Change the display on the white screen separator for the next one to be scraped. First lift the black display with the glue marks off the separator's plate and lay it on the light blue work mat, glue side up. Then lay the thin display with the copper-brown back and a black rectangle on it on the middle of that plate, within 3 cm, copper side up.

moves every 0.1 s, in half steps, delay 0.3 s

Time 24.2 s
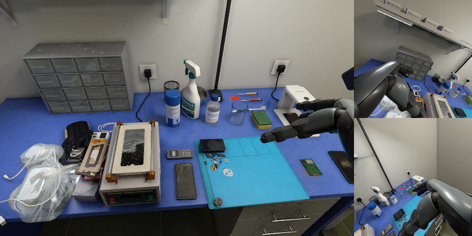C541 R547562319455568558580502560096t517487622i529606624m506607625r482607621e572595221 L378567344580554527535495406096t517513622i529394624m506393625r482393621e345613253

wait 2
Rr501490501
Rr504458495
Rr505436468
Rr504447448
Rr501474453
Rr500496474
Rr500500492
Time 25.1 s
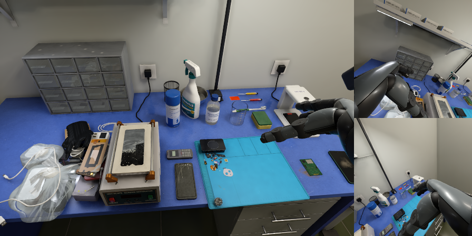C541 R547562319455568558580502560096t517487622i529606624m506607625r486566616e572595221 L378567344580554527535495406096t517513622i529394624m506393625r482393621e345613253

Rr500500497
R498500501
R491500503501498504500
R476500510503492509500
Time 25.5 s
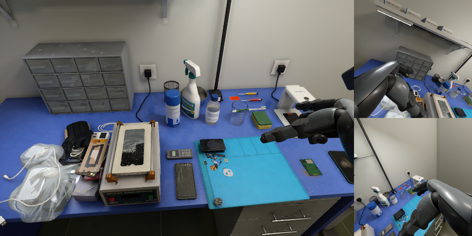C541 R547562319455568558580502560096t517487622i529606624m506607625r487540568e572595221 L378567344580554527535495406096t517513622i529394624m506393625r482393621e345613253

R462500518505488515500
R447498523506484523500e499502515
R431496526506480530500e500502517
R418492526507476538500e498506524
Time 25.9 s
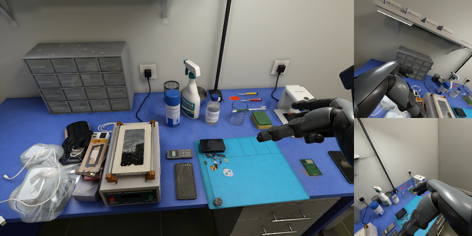C541 R545562320451566557578504562096t517487622i529606623m506607625r487540567e572595222 L378567344580554527535495406096t517513622i529394624m506393625r482393621e345613253

R407488526506474547500e497508529
R399482525502472554500e497508533
R393474520500472561500e495508535
R391468517495472570500e494510538
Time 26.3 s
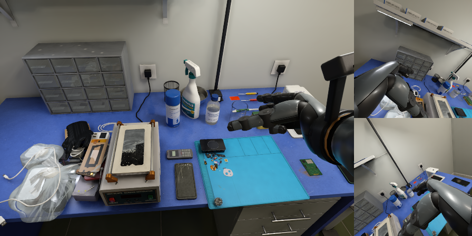C541 R529561326431551551566517573096t517487622i529606623m506607625r487540567e572596226 L378567344580554527535495406096t517513622i529394624m506393625r482393621e345613253

R397462515488472576500e491512541
R409458517482474582500e489510542
R418458520473476588500e488510544
R429460527465478588500e489506546
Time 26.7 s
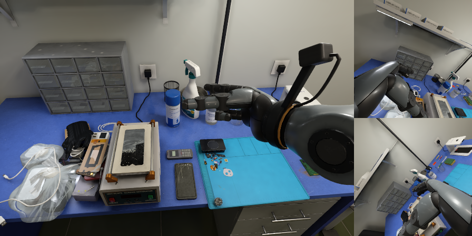C541 R506554329407514534537542583096t517487622i529606623m506607625r487540567e572597234 L378568344580554527535495406096t517513622i529394624m506393625r482393621e345613253

R444468539456482587500e489502546
R455482552446486587500e488502544
R465502563438490583500e487500543
R468516566429492582500e489494540
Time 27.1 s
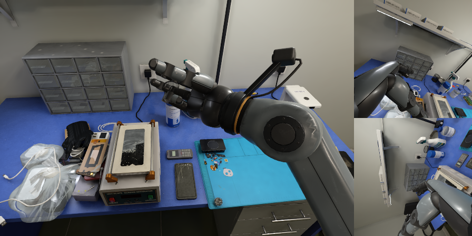C541 R488543333411460520487566574096t517487622i529606623m506607625r487540567e569598243 L378567344580554527535495406096t517513622i529394624m506393625r482393621e345613253

R467522556411486584500e494480538
R462530543398480584500e500470532
R462546537392482580500
R466564535390488574500
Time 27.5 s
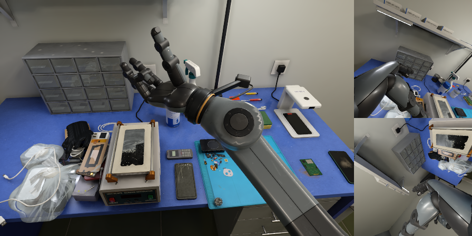C541 R481541347446427542438568539096t517487622i529606623m506607625r487540567e567598253 L378567344580554527535495407096t517513622i529394624m506393625r482393621e345613253

R469582532390494568500
R472594524395498562500
R478600516399504556500
R484600508406510547500
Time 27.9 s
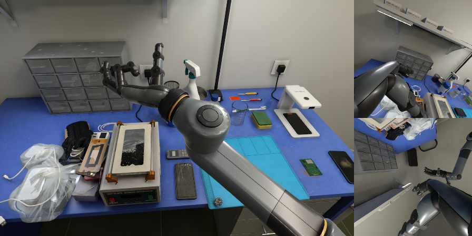C541 R474552357476456586405528488096t517487622i529606623m506607625r487540567e567591260 L378567344580554527535495406096t517513622i529394624m506393625r482393621e345613253

R489596500416512540500e503470509
R495590491425514535500e503468508
R498580488433516527500e504472505
R500568487444516522500e502476506
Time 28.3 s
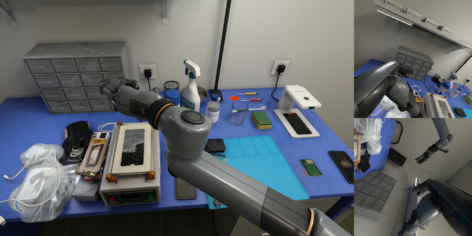C541 R469575362485520597404476490096t517487622i529606623m506607625r487540567e567585263 L378567344580554527535495406096t517513622i529394624m506393625r482393621e345613253

R502556487455516518500e501482504
R502542489466512512500
R503528490477508508500
R502514495487504505500
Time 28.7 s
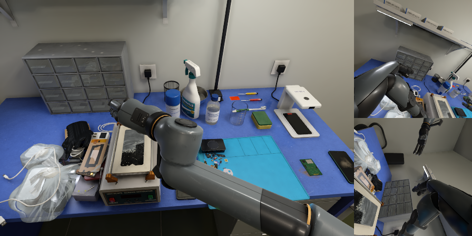C541 R468595359486562577412457519096t517487622i529606623m506607625r487540567e567580265 L378567344580554527535495406096t517513622i529394624m506393625r482393621e345613253

R501506497
hold
hold
R496502506494494496500t500501500i500499500m500499500
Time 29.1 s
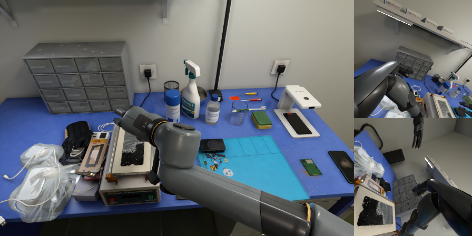C541 R469602357486575565417456533096t517487622i529606623m506607625r487540567e567578265 L378567344580554527535495406096t517513622i529394624m506393625r482393621e345613253

R493506511487490492500t500506502i499494501m500493500
R493510515482486491500t500512502i499489501m500488500
R493512517478482491500t500514502i499486501m500488500
R494510519477482489500t500511500i499494500m500489500
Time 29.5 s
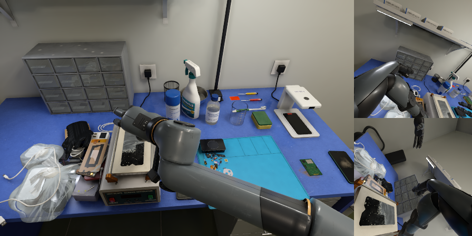C541 R468603357486577562415458532096t517487622i529605624m506607625r487540567e567576266 L378567344580554527535495406096t517513622i529394624m506393625r482393621e345613253

R494510519475482488500t500502499i500495500m500495500
R491514518473480488500t500502499m500496500
R489516517473478488500t500502500i500497500
R488518513475478488500t500508501i500495500m500496500r500500498
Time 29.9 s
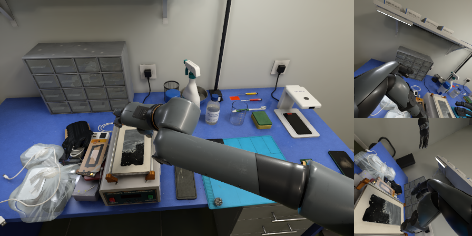C541 R467606361485587547408470526074t517502624i528592625m506592625r487540567e563562273 L378567344580554527535495406096t517513622i529394624m506393625r482393621e345613253

R489516512475480488500t500501500i500499500m500499500r500500499
R492516513475480488500i500501500m500501500r500500501
R490516514475480488500r500500501
R492520513475480488500m500501500
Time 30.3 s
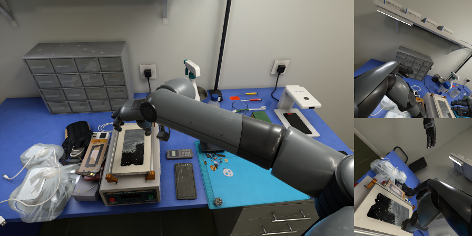C541 R464610363487595528403483516066t517506624i527588625m506589625r487540566e555559282 L378568344580554527535495407096t517513622i529394624m506393625r482393621e345613253

R493520511475480488500
R494518508477482489500
R494516508480484490500
R498514505484488491500e447500525 Le500502500
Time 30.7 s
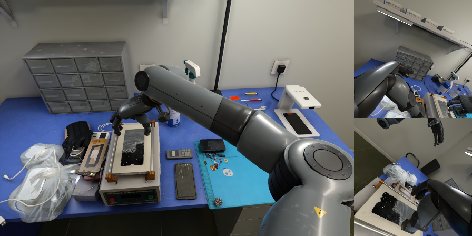C541 R463614365492599510400492504070t517504623i527590625m506590625r487540567e544562292 L378567344580554527535495406096t517513622i529394624m506393625r482393621e345613253

R499512503487490492500
hold
hold
hold
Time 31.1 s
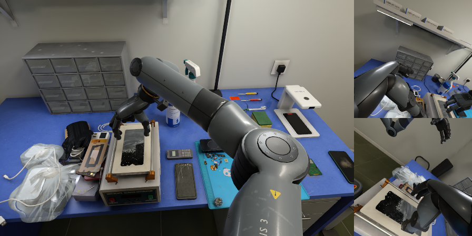C541 R462618366500600493400499492070t517504623i527590625m506590625r487540567e531564299 L378568344580554527535495406096t517513622i529394624m506393625r482393621e345613253

R500500500
hold
hold
R497512499
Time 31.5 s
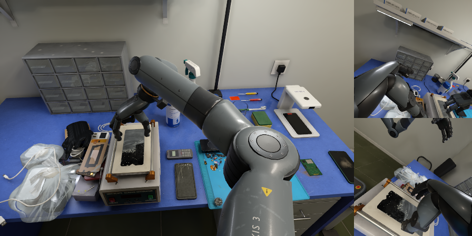C541 R462618366501600491400500490070t517504623i527590625m506590625r487540567e529564300 L378567344580554527535495406096t517513622i529394624m506393625r482393621e345613253

R496524495500502500500
R494534496500504500500
R497536497
R497534499
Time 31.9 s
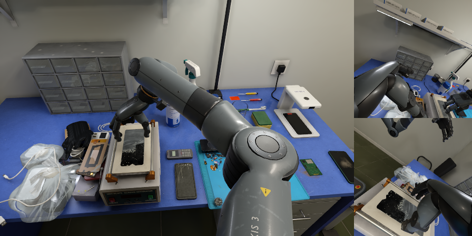C541 R462620366501600491400500490070t517504623i527590625m506590625r487540567e529565300 L378567344580554527535495406096t517513622i529394624m506393625r482393621e345613253

R497526499
R499520498
R502514499
R503512501
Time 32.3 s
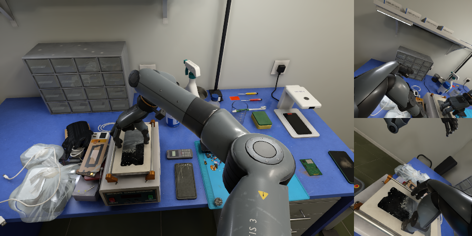C541 R461627366501600491400500492070t517504623i527590625m506590625r487540567e529568300 L378567344580554527535495406096t517513622i529394624m506393625r482393621e345613253

hold
hold
Rt500504500i500497500m500497501
Rt500509500i499492500m500491501
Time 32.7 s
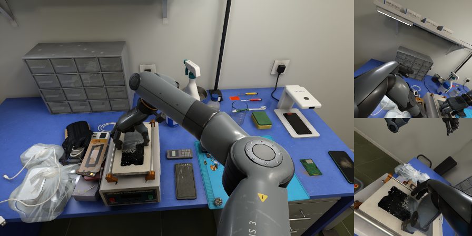C541 R461628366500600491400499492069t517504623i527590625m506590624r487540567e529569300 L378567344580554527535495406096t517513622i529394624m506393625r482393621e345613253

Rt500513500i499488500m500488501
R504510501499502496500t500512500i499488500m500488501
Rt500506500i499488500m500488500
R509512501t500495500i500495500m500488500
Ri500495500m500499500 L503500501
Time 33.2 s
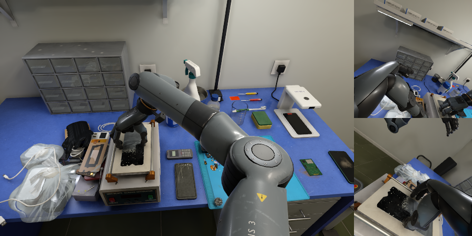C541 R460628366499600491400499492054t517513624i527581625m506586624r487540567e529570300 L377567344580554527535495406096t517513622i529394624m506393625r482393621e345613253

Rt500505499i500499499m500496499r500500499 L503500503
Rt500511499i500497499m500495499r500500497
Rt500512499
Rt500508499i500498500m500492500r500500497 L498500501
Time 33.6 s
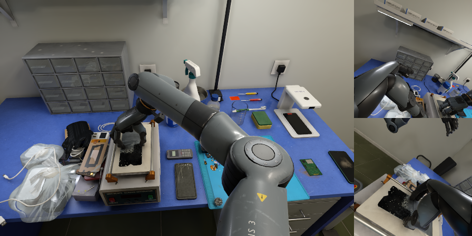C541 R460628365499600491400499492050t517512624i526573625m506585625r487540567e529570300 L377567344580554527535495406096t517513622i529394624m506393625r482393621e345613253

Rt501508499i500498500m500491500r500500497
Rt501509499i500498500m500490500r500500497 L501502502
Rt501510499i500498500r500500497
Rt501511498m500489499r500500497
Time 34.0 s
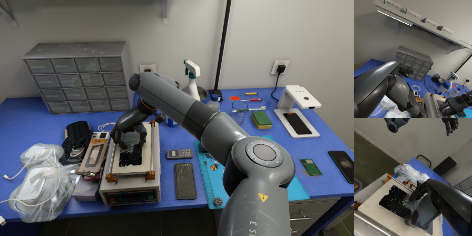C541 R460628366499600491400499493044t517518623i526570624m506588624r487540563e529570300 L377567344580554527535495406096t517513622i529394624m506393625r482393621e345613253

Rt501512498i500498499m500488499
Rt501513498r500501498
R504508501r500501498
R504502501
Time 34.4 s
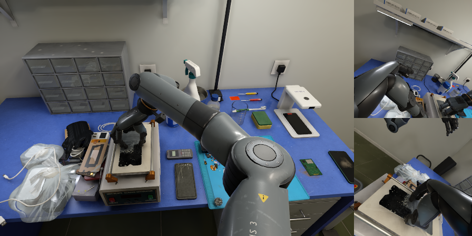C541 R460628366499600491400499492043t517519623i525568624m506588624r487540560e529570300 L378567344580554527535495406096t517513622i529394624m506393625r482393621e345613253

R504490501e500486500
R506472500r500501499e504480499
R510454499499502498500e510476499
R530454496500508500500e530478488
R554462496500514500500e547476477
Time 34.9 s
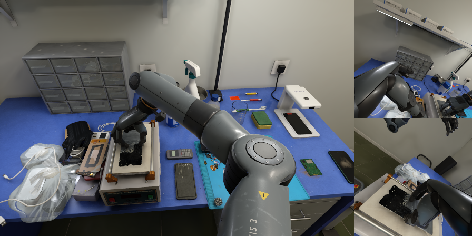C541 R461627366501600491400500493041t518520623i525566623m506589625r487541557e529569300 L377567345580554527535495406096t517513622i529394624m506393625r482393621e345613252

R578478494500518500500
R597492492498524501500
R603500492498526501500
R605504491500526500500
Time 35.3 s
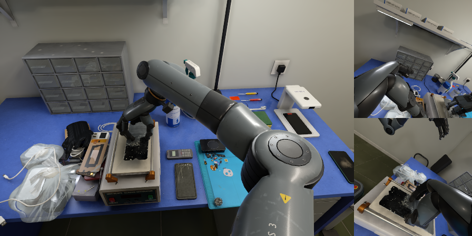C541 R469618365501600491400501500041t518520623i525566623m506589625r487542557e535564298 L377568344580554527535495406096t517513622i529394624m506393625r482393621e345613253

R603510492500526500500e557490451
R603514492500526500500e549488453
R602520490500524500500e543490453
R602526490500524500500e537496455
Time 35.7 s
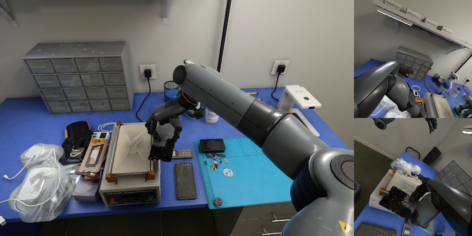C541 R492619363499600491402501519041t518520623i525566623m506589625r487542557e550562287 L378567344580554527535495406096t517513622i529394624m506393625r482393621e345613253

R601530492500526500500e533496455
R601534492500524500500
R597538492500524500500
R597544492500524500500
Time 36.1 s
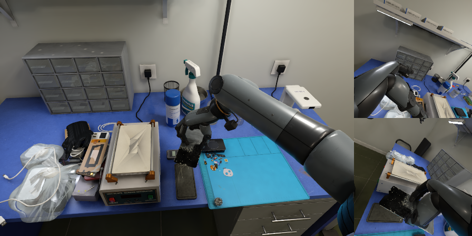C541 R514623362497600491407500538041t518520623i525566623m506589625r487542557e560560277 L378568344580554527535495406096t517513622i529394624m506393625r482393621e345613253

R593546493500522500500
R593548493500522500500
R590550492500524500500
R592548491500524500500e505508490
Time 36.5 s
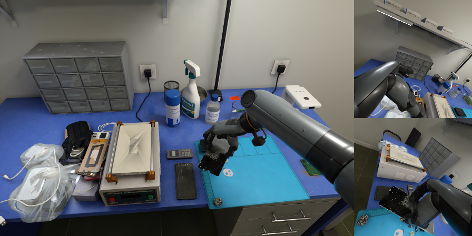C541 R535632360495600492416500554041t518520623i525566623m506589625r487542557e565561269 L378567344580554527535495406096t517513622i529394624m506393625r482393621e345613253

R590546492500522500500
R587548493499522498500
R572554494499518498500
R554554496502512499500
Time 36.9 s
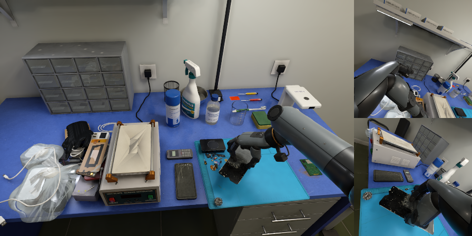C541 R555643358494600493426500568041t518520623i525566623m506589625r487542557e567564266 L378567344580554527535495406096t517513622i529394624m506393625r482393621e345613253

R531550498502508499500
R515548499
R506536500
R502524499
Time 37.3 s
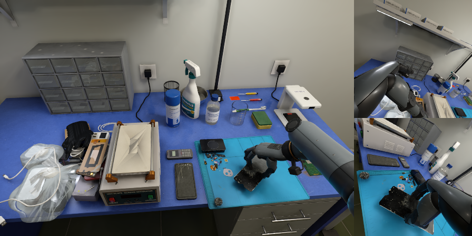C541 R569654357493600494435500576041t518520623i525566623m506589625r487542557e567570267 L378567344580554527535495406096t517513622i529394624m506393625r482393621e345613253

R500512500
hold
hold
hold
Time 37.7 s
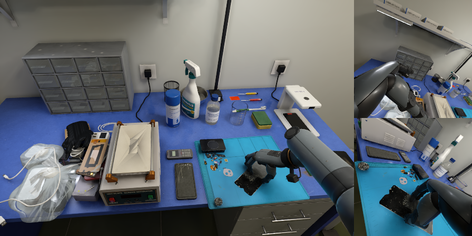C541 R570661357493600494436500577041t518519624i525566623m506589625r487542557e565575269 L378568344580554527535495406096t517513622i529394624m506393625r482393621e345613253

R500500500t500509498i500502501m500489499
R500498500t499498500i501512502m500496499r500499504
Rt499485501i502523502m500503500r500498508
Rt499481500i502525501m500506500r500499507
Rt500482500r500500506
R499496498t500491499r500500503
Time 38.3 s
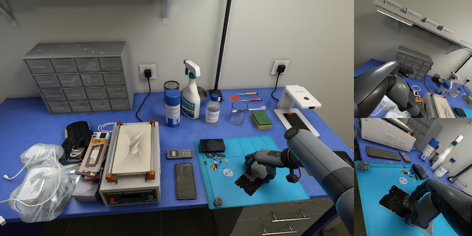C541 R570661357493600494436500577046t517518624i526573625m506587624r487542559e565575269 L378568344580554527535495406096t517513622i529394624m506393625r482393621e345613253

R499486498
R500474500
R496458501502500499500r500500501
R488446502504498499500e511462483
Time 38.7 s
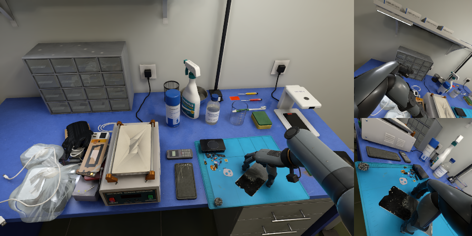C541 R570660357493600494436500577078t517500624i528594625m506594625r487541566e565575269 L378568344580554527535495406096t517513622i529394624m506393625r482393621e345613253

R473434507512496498500e515454476
R456430513520492495500e515452469
R438440517525488493500
R428450523529486492500
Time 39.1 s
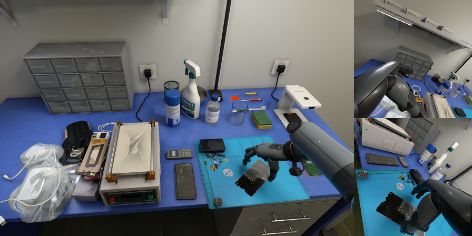C541 R569650358494600497435499576078t517500623i528594625m506594625r487540567e567569266 L378567344580554527535495406096t517513622i529394624m506393625r482393621e345613252

R426460524531486491500
R424462526532486493500
R424464524533486493500
R426464524533484493500
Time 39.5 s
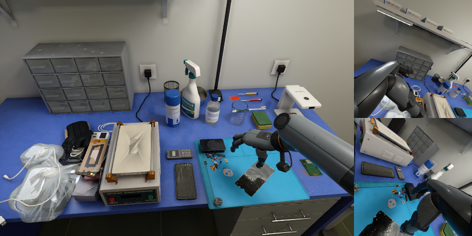C541 R555638363499599516428488569078t517500623i528594625m506594625r487541567e570561260 L378567344580554527535495406096t517513622i529394624m506393625r482393621e345613253

R424464524533484491500
R424464524531486491500
R419464524532484493500
R423468523531484491500e493492515
